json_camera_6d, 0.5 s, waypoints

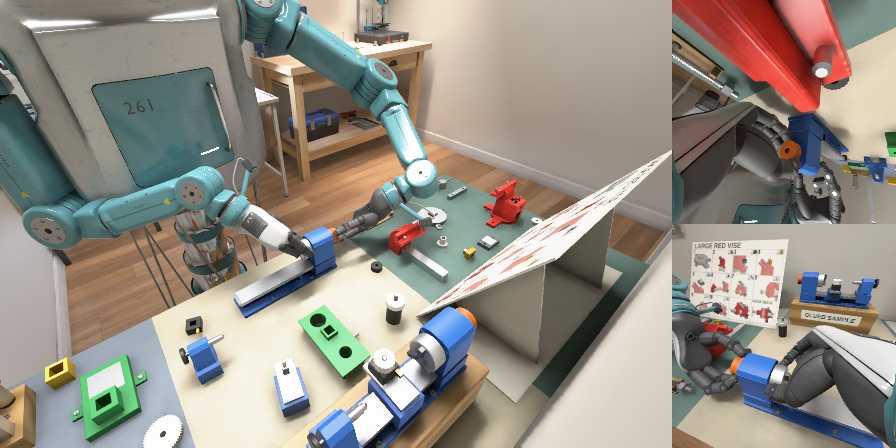R -66 45 644, 55 37 75, 58 48 -66, 19, tips 17 23 124, 15 69 125, 6 45 63. L -1 22 685, -81 37 -45, 35 -30 -88, 27, tips 15 -27 124, 24 -68 125, 6 -69 125. Base. Camera 503, -3 -80 -61
{"right": {"position": [-0.066, 0.045, 0.644], "rotation": [0.603, -0.796, -0.050, 0.581, 0.481, -0.657], "gripper": 0.019, "thumb": [0.017, 0.023, 0.124], "index": [0.015, 0.069, 0.125], "middle": [0.006, 0.045, 0.063]}, "left": {"position": [-0.001, 0.022, 0.685], "rotation": [0.469, 0.876, -0.115, 0.354, -0.305, -0.884], "gripper": 0.027, "thumb": [0.015, -0.027, 0.124], "index": [0.024, -0.068, 0.125], "middle": [0.006, -0.069, 0.125]}, "base": [0.000, 0.000, 0.000]}

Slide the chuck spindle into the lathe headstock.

{"right": {"position": [-0.067, 0.048, 0.646], "rotation": [0.604, -0.796, -0.047, 0.584, 0.481, -0.654], "gripper": 0.005, "thumb": [0.017, 0.053, 0.114], "index": [0.020, 0.040, 0.114], "middle": [0.006, 0.045, 0.063]}, "left": {"position": [-0.001, 0.022, 0.686], "rotation": [0.552, 0.220, -0.804, -0.196, -0.903, -0.382], "gripper": 0.011, "thumb": [0.017, -0.040, 0.121], "index": [0.022, -0.061, 0.124], "middle": [0.006, -0.062, 0.123]}, "base": [0.000, 0.001, 0.000]}
